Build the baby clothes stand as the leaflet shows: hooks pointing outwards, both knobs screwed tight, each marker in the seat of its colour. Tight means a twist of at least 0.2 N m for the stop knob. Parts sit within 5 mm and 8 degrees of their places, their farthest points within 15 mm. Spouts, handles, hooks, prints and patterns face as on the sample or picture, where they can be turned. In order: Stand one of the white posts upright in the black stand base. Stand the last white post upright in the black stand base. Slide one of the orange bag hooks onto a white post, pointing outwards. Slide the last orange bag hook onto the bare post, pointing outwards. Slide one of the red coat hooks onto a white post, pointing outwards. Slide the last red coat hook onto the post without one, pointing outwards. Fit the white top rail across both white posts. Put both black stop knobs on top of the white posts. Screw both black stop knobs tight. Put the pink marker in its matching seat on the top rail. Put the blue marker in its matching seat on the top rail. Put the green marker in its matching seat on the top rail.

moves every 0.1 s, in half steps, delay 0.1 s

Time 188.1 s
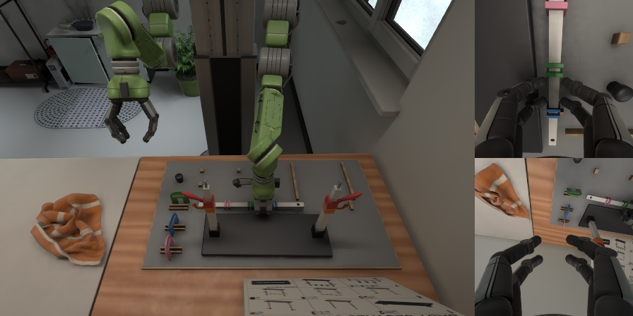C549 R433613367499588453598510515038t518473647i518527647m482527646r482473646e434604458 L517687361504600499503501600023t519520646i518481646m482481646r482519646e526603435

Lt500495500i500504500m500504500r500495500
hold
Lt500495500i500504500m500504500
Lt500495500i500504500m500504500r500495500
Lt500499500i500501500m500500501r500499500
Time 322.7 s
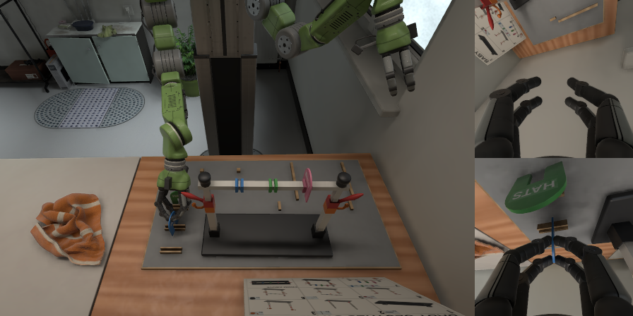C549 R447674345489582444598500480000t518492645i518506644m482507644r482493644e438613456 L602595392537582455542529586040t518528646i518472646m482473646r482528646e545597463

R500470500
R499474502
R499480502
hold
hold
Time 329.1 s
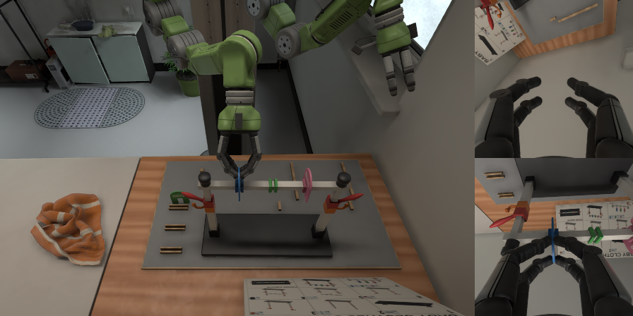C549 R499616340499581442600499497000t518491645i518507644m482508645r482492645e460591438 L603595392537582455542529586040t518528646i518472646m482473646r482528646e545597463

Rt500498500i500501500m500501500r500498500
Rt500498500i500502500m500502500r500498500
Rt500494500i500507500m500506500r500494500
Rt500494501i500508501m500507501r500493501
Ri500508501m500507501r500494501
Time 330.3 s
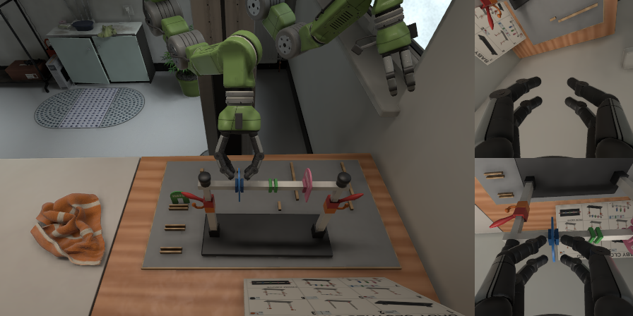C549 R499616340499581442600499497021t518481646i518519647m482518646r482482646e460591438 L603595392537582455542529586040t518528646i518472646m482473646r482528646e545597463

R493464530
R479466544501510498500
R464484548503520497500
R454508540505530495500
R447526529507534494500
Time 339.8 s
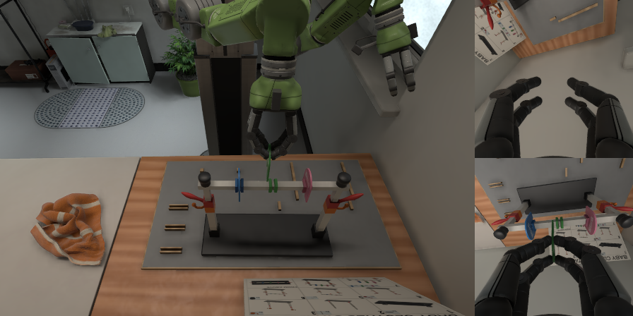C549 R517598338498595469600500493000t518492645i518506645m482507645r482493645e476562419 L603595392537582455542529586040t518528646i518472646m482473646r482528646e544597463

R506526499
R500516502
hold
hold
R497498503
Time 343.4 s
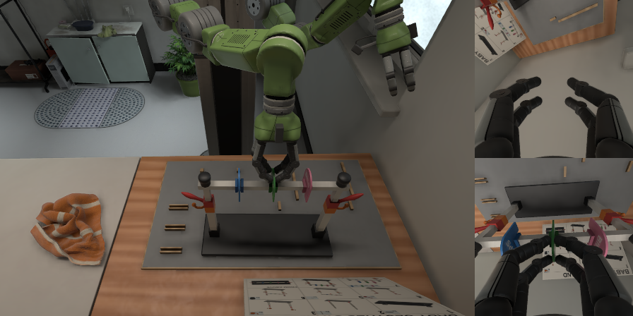C549 R518615338500595469600499496004t518489645i518508645m482510645r482490645e475570420 L603595392537582455542529586040t518528646i518472646m482473646r482528646e544597463

Rt500493501i500509501m500508501r500492501
Ri500508501
Ri500505501m500504501r500496501
hold
Rm500502501r500498501
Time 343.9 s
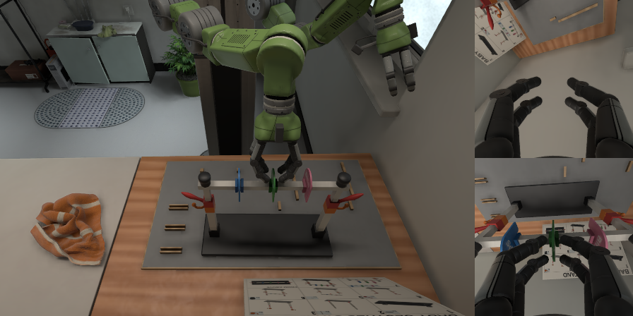C549 R518615338500595469600499496020t518482646i518518646m482518646r482483646e475570420 L603595392537582455542529586040t518528646i518472646m482473646r482528646e544597463

hold
Rr500499500
hold
hold
hold
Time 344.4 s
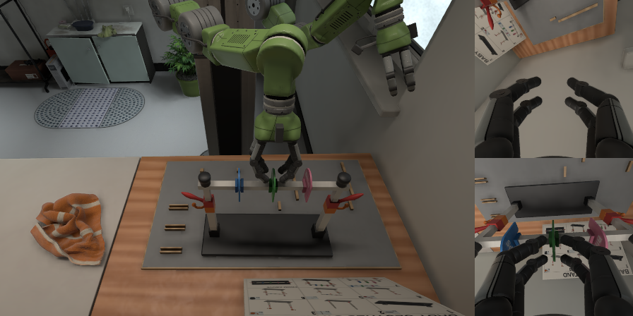C549 R518615338500595469600499496020t518482646i518518646m482519647r482481647e475570420 L603595392537582455542529586040t518528646i518472646m482473646r482528646e544597463

hold
hold
R498476511t500496501i500504501m500504500r500496500
R499452521t500490501i500510501m500509500r500491500
R498430535t500489500i500511500m500510500r500490500
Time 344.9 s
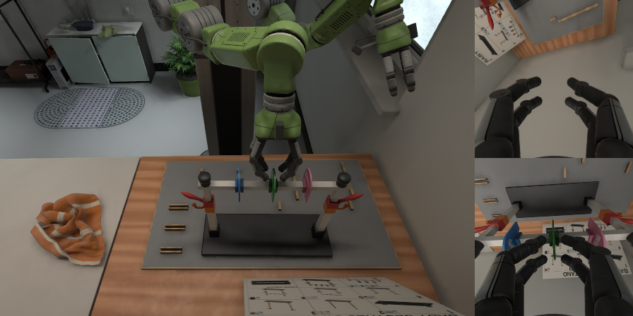C549 R519611339500595469600498496028t518478647i518522647m482522647r482478647e475569421 L603595392537582455542529586040t518528646i518472646m482473646r482528646e544597463

R497424548m500508500r500492500
R499428556
R499442556t500499500
R499456548
R499466537
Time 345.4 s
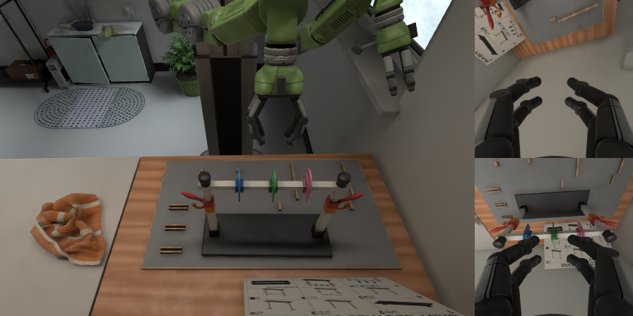C549 R519595352501595468600498496044t518470646i518530646m482530647r482470647e474566427 L603595392537582455542529586040t518528646i518472646m482473646r482528646e545597463

R496474528
R497482521
R497488513
hold
hold
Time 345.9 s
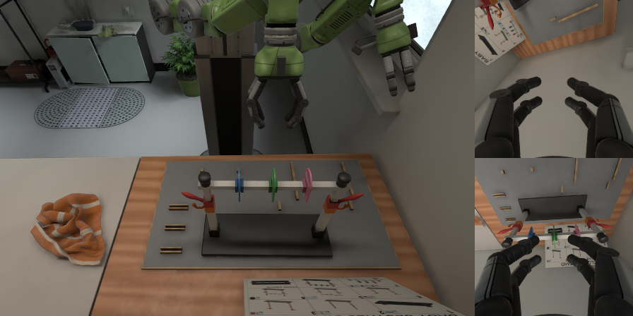C549 R518591356500595469600498496044t518470646i518530646m482530647r482470647e474564430 L603595392537582455542529586040t518528646i518472646m482473646r482528646e545597463

hold
hold
hold
hold
hold
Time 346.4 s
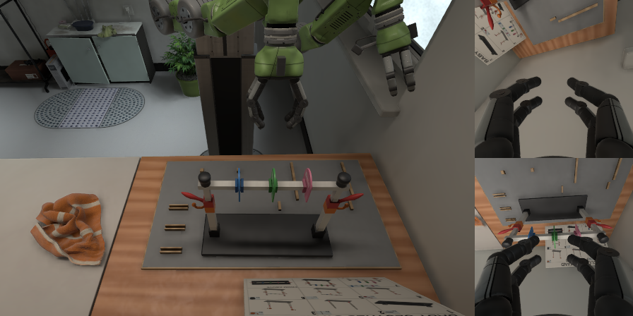C549 R518591356500595469600499496044t518470646i518530646m482530647r482470647e474564429 L603595392537582455542529586040t518528646i518472646m482473646r482528646e545597463

hold
hold
hold
hold
hold
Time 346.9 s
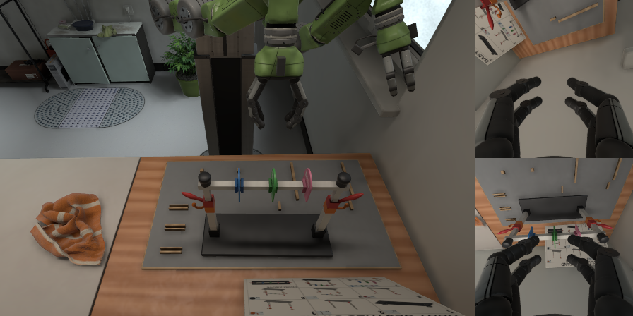C549 R518591356500595469600499496044t518470646i518530646m482530647r482470647e474564429 L603595392537582455542529586040t518528646i518472646m482473646r482528646e545597463

done
